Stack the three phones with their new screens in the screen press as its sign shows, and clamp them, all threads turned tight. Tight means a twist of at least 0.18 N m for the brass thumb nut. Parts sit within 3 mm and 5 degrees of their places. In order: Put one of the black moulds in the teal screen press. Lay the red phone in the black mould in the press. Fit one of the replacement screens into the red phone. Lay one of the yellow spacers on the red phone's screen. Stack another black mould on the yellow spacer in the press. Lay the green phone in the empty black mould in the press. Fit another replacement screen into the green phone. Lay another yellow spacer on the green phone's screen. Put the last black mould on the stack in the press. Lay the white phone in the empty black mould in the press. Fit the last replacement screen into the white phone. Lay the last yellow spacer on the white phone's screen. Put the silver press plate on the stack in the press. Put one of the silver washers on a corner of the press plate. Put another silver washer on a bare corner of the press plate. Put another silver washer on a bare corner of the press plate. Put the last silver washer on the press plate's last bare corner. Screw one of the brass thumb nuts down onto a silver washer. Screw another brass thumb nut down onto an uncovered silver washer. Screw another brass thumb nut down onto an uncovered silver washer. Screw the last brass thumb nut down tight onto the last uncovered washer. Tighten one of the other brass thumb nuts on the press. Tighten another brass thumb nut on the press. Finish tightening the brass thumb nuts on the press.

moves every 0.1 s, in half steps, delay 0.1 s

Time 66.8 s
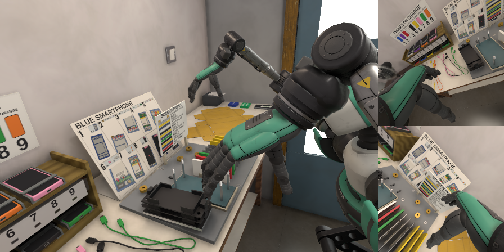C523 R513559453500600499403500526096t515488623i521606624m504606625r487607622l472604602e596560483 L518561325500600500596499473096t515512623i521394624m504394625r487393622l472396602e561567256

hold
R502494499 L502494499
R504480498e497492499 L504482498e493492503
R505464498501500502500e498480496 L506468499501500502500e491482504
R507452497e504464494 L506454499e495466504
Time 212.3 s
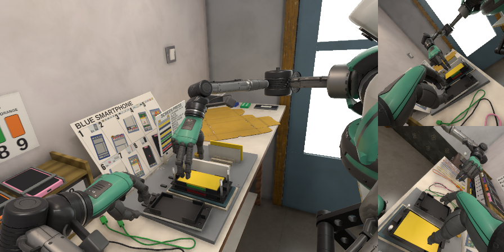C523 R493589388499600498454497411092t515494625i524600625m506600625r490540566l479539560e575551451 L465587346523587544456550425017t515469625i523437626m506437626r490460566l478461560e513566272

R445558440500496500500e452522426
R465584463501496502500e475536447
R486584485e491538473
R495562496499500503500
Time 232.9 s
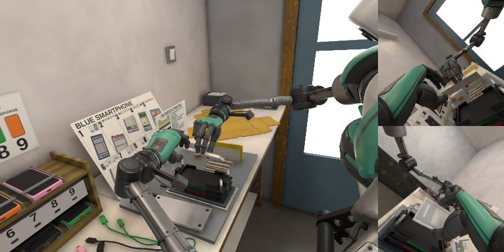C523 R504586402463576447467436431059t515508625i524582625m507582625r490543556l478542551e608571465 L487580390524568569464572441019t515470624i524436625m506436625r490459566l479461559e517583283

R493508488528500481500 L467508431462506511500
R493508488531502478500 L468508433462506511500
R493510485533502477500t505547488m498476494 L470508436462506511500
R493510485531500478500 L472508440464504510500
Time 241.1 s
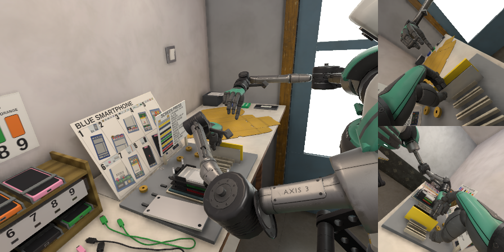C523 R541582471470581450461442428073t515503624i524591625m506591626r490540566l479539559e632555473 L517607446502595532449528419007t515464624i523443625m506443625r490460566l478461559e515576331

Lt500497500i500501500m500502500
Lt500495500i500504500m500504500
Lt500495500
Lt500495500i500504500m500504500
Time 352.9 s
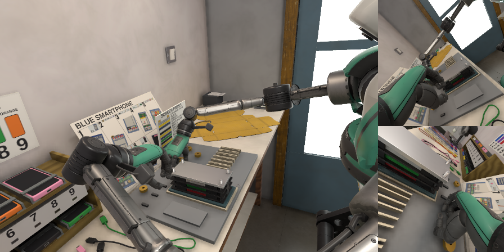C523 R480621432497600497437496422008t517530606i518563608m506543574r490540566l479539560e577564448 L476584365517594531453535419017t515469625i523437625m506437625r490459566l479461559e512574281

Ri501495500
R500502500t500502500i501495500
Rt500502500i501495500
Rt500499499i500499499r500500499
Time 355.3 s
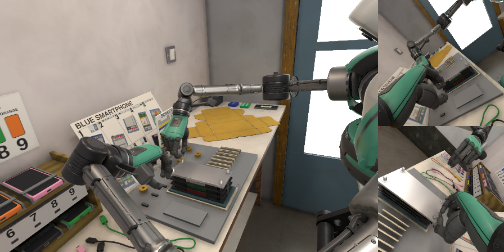C523 R485597414498600497459497409003t518534606i518558608m507544567r490542559l478540554e575554450 L476584365517594531453535419017t515469625i523437625m506437625r490459566l479461559e512574281

hold
hold
hold
R500500500
R498502501
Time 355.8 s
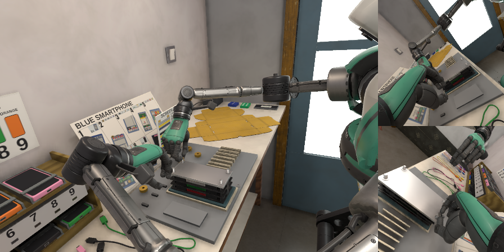C523 R485598414498600497458496409003t518534606i518558608m507544567r490542559l478540554e575555450 L476584365517594531453535419017t515469625i523437625m506437625r490459566l479461559e512574281

R498504501
R500504500
R499502498
R497500499
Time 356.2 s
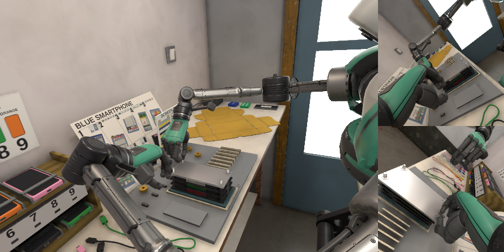C523 R485599414498600497458496409003t518534606i518558608m507544567r490542559l478540554e575556449 L476584365517594531453535419017t515469625i523437625m506437625r490459566l479461559e512574281

R499500498500498500500
R503500498
R504500500
R504500502
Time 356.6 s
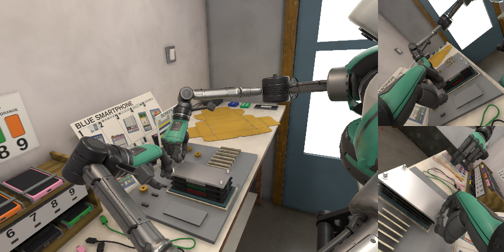C523 R485599414498600497459496409003t518534606i518558608m507544567r490542559l478540554e575556449 L476584365517594531453535419017t515469625i523437625m506437625r490459566l479461559e512574281

R501500502
R499500503i501496497
R498502501t500502499i501495497m500500499
R499502498t500501500i501497498
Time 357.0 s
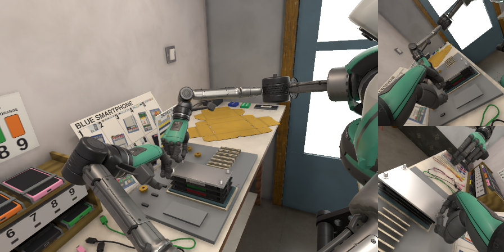C523 R485599414498600497459496409003t518534606i518558608m507544567r490542559l478540554e575556449 L476584365517594531453535419017t515469625i523437625m506437625r490459566l479461559e512574281

Rm500499500
R501500497m500500501r500500501
R502500499
hold
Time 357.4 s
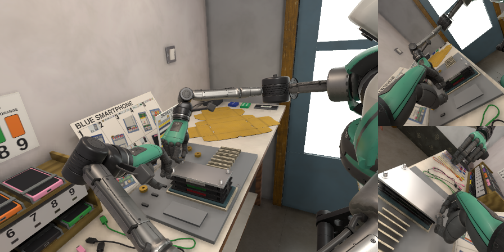C523 R484600414498600497459496409003t518533607i519558608m507544567r490542560l478540554e574556449 L476584365517594531453535419017t515469625i523437625m506437625r490459566l479461559e512574281

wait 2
R500502500
R500506500
R500508500
R500508500
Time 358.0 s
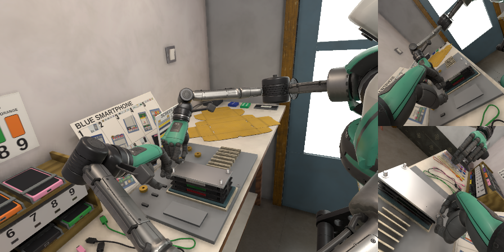C523 R484600414498600497459496409003t518533607i519558608m507544568r490542560l478540554e575556449 L476584365517594531453535419017t515469625i523437625m506437625r490459566l479461559e512574281

hold
R502502499
hold
hold
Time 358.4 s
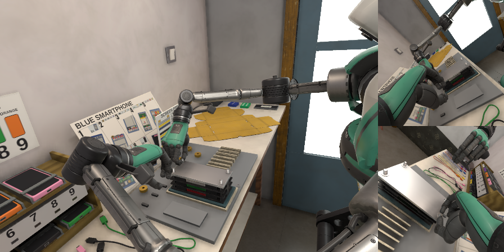C523 R484602414498600497459496409003t518533607i519558608m507544568r490542560l478540554e575557449 L476584365517594531453535419017t515469625i523437625m506437625r490459566l479461559e512574281

Ri500498499
Rt500501500i500499500
Rt500499500i500501500
Rt500498500i500502500
Rt500497500i500503500
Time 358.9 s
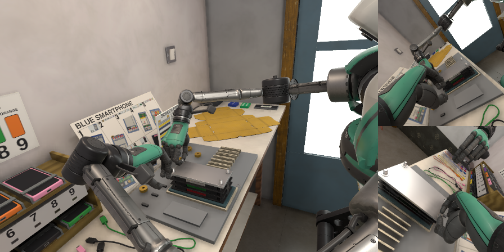C523 R484602414498600497459496409003t518533607i519558608m507544568r490542560l478540554e575557449 L476584365517594531453535419017t515469625i523437625m506437625r490459566l479461559e512574281

Rt500499500i499504500m500500503r500500502l500500502
Rm500499504r500498503
Rm500499505r500498503
Rr500499503l500500502
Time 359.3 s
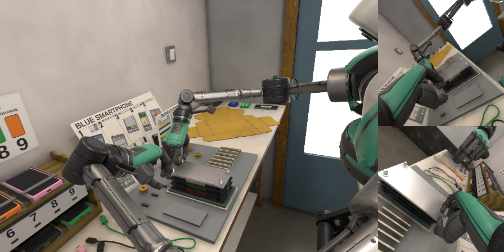C523 R485602414498600497459496409007t518531607i518562608m507544570r490541562l478540556e575557449 L476584365517594531453535419017t515469625i523437625m506437625r490459566l479461559e512574281

hold
Rm499501501r500501502l501499503
R500496500t500498500i500502500
R500474500m500500501l500499501
R503452498m500500501l500499500e502474508
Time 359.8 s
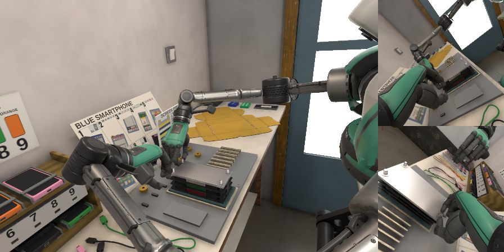C523 R485602414498600497459496409007t518531607i518563608m506544573r490540565l479540559e575557449 L476584365517594531453535419017t515469625i523437625m506437625r490459566l479461559e512574281

R522444494501492509500
R542454488502484518500
R559472485501480525500
R565490484502478527500
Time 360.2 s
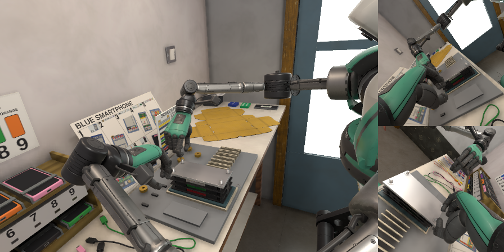C523 R488592413492600498464495407009t518530607i518564608m506544574r491541566l479539559e579554454 L476584365517594531453535419017t515469625i523437625m506437625r490459566l479461559e512574281

R567502483503476528500
R566504481503476528500e569516540
R566504481503476528500e569512535
R566504481502476527500
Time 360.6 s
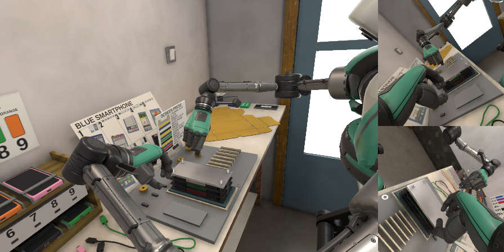C523 R501591409472596497481492402009t518529607i518564608m506544574r491541566l479539559e593557463 L476584365517594531453535419017t515469625i523437625m506437625r490459566l479461559e512574281

R567504483502476527500
R567504483502476527500
R565504484503476528500
R564510482503476528500
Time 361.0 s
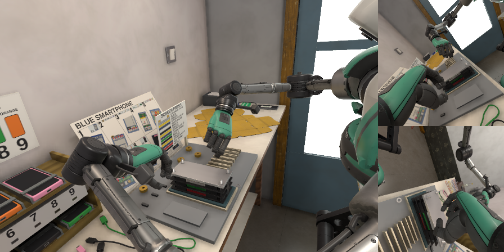C523 R514592405454589494499493400009t518529607i518564608m506544574r491541566l479539559e607560469 L476584365517594531453535419017t515469625i523437625m506437625r490459566l479461559e512574281

R562530483502476527500
R556554484501478525500
R539580490500484516500e547520500
R520592495501492509500
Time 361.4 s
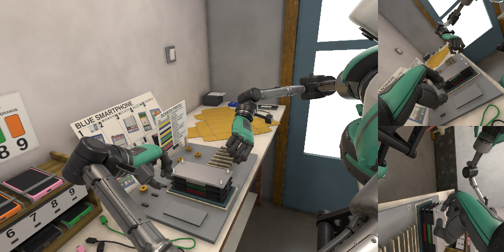C523 R526597402439578487517497401009t518529607i518564608m506544574r491541566l479539559e621564471 L476584365517594531453535419017t515469625i523437625m506437625r490459566l479461559e512574281

R506582499
R502560499
R500530500
R502510499
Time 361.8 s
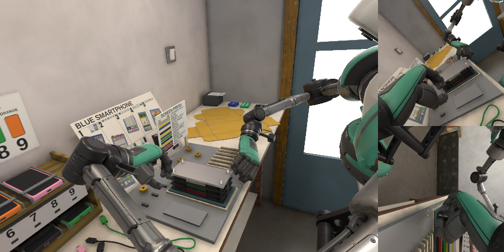C523 R528613401436576485520498402009t518529607i518564608m506544574r491541566l479539559e625568470 L476584365517594531453535419017t515469625i523437625m506437625r490459566l479461559e512574281

hold
hold
R500516500
R500530500
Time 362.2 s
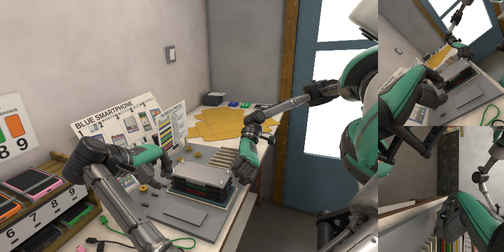C523 R528615401436576485520498402009t518529607i518564608m506544574r491541566l479539559e625569469 L476584365517594531453535419017t515469625i523437625m506437625r490459566l479461559e512574281

R502532499
R500522500
R500512500
hold
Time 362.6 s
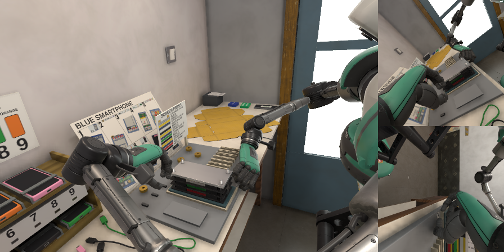C523 R528620401437576485520498402009t518530607i518564608m506544574r491541566l479539559e625571468 L476584365517594531453535419017t515469625i523437625m506437625r490459566l479461559e512574281

hold
Rt500505500i500495500
hold
hold
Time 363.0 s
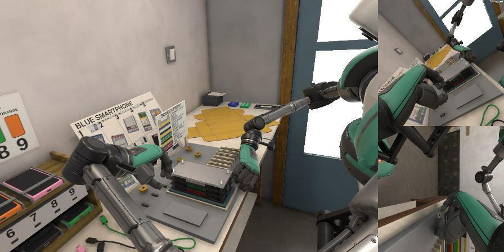C523 R528620401436576485520498402007t517531606i518563608m506544574r491541566l479539559e625571468 L476584365517594531453535419017t515469625i523437625m506437625r490459566l479461559e512574281

Ri501495500
Ri501494500
Rt501501500
Rt501502500i501494499
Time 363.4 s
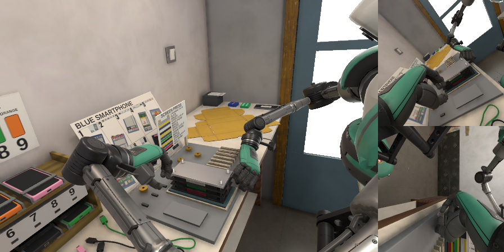C523 R528620400437576485520497402002t517535606i518560609m506544574r491541566l479539559e625571468 L476584365516594531453535419017t515469625i523437625m506437625r490459566l479461559e512574281

Ri501494499
R500504504t500499499i500497498
Rt500502498i501495497m500500498r500500498l500501498
Rt500503497i501494496m500500497r500500497l501500497
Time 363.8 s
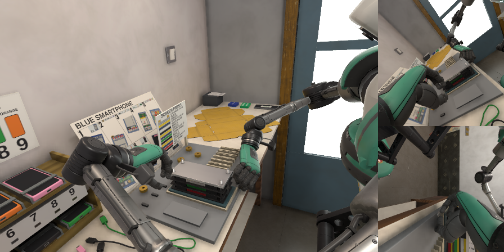C523 R528620401436576485520497402002t518535606i518559609m506544574r491541566l479539559e625571468 L476584365517594531453535419017t515469625i523437625m506437625r490459566l479461559e512574281

R499502503m500500497l501501497
Ri501494498m500500497r499500497l501501497
Rm500500497r499500497
Ri501495498m500500497l500500498
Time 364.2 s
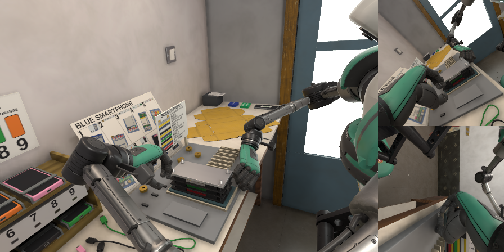C523 R528620401437576485520497402002t517534606i518559608m506544570r490541562l479540555e625571468 L476584365517594531453535419017t515469625i523437625m506437625r490459566l479461559e512574281

Rm500500497r500501497l500500498
hold
R499492503t501504499m500500497r500501497l500501498
R499478505
R498450504m500500497r500501498l500501498
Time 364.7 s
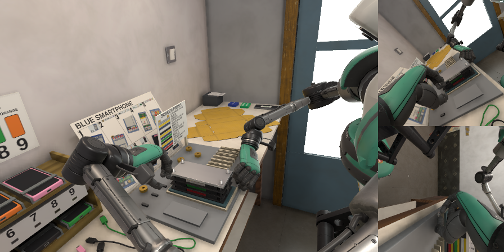C523 R528620401437576485520498402002t517534606i518559608m506544567r490541558l479540553e625571468 L476584365517594531453535419017t515469625i523437625m506437625r490459566l479461559e512574281

R501420502t500502499i500497499m500501499l500501500
R491400501500502500500m500501501r500500501l500500501
R476394498502508499500m500500503r500500502l501499502
R450416498500518500500r500500503l501499502e455474504
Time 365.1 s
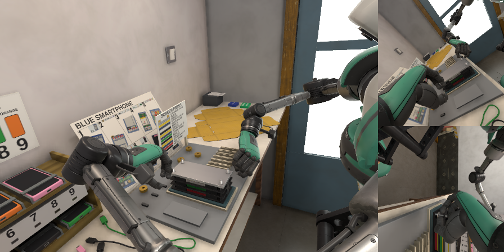C523 R528606402436576486519498402002t518534606i518558609m506544564r490542557l478542552e624566470 L476584365517594531453535419017t515469625i523437625m506437625r490459566l479461559e512574281

R419452498500530500500
R397484497500538500500
R392496496500540500500
R397502497500540500500t500503499i501496498
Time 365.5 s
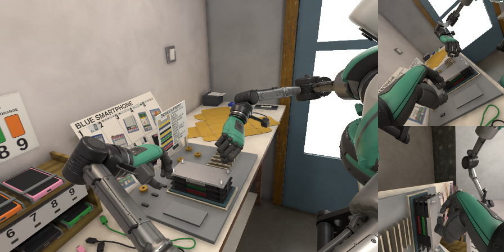C523 R513594401436576498501498400002t518534606i518558609m506544567r490542560l479541554e612564469 L476584365516594531453535419017t515469625i523437625m506437625r490459566l479461559e512574281

R405508497501538502500t500504498m500500499r500500499
R428516497499528503500r500500498l500500499
R462526500499514503500t500505498i501495497m500501498r500501497l500501498
R489532502m500501498
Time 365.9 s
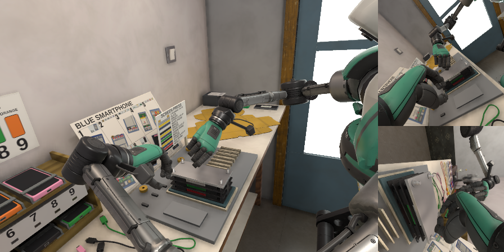C523 R494595401437577513477498403002t518534606i518558609m506544566r490542559l479541554e598565464 L476584365516594531453535419017t515469625i523437625m506437625r490459566l479461559e512574281

R498532501501502502500m500501498
R502524499t500503499i500497498
R502512499m500499502r500499501l500499501
Rr500499502l500499502
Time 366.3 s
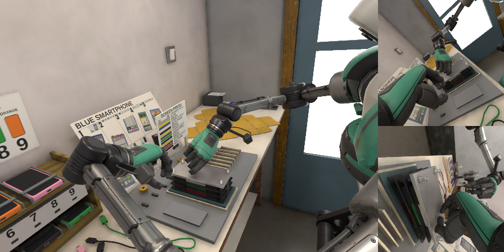C523 R492601402437576515474498403003t517534606i518558608m506545564r490543557l478541552e597568463 L476584365516594531453535419017t515469625i523437625m506437625r490459566l479461559e512574281

Rm500499503
Rt501504498i501496499
Rt500502499i500498499m500501500
Rt500499500i500499500m500500499r500500499l500500499
